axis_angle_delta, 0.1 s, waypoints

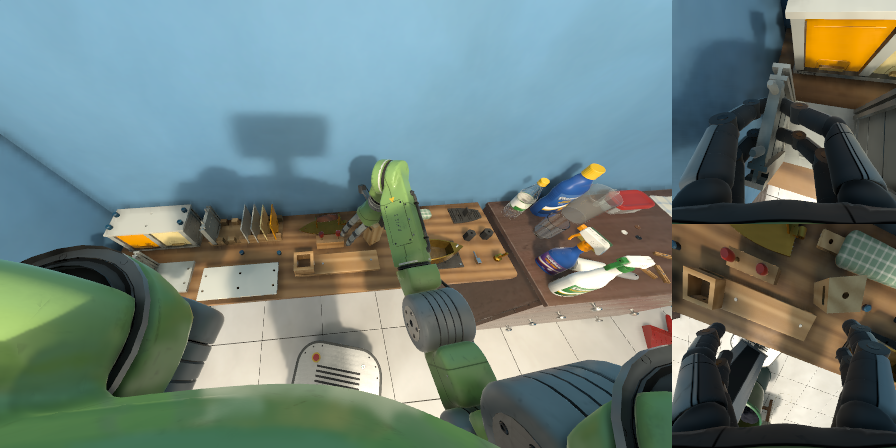R 499 -16 1026, 2 12 -99, 61 -79 -9, 126, tips 18 -74 147, 18 74 147, -18 74 147, -18 -74 147. L 246 856 930, 52 40 -75, 43 -89 -17, 0, tips 18 0 143, 18 -16 147, -18 -17 147, -18 -3 139. Base. Camera 102 16 1653, 54 9 -84, 17 -99 0

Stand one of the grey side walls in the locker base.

right position: 0.0 0.0 0.0; rotation: 0.68 -0.73 0.00 0.1
left position: -0.1 0.0 -1.0; rotation: -0.75 0.28 0.60 0.6; thumb: 0.0 -0.3 -0.1; index: 0.0 0.8 -0.3; middle: 0.0 0.8 -0.2; ring: 0.0 -0.6 -0.3
base: -0.1 0.0 0.0
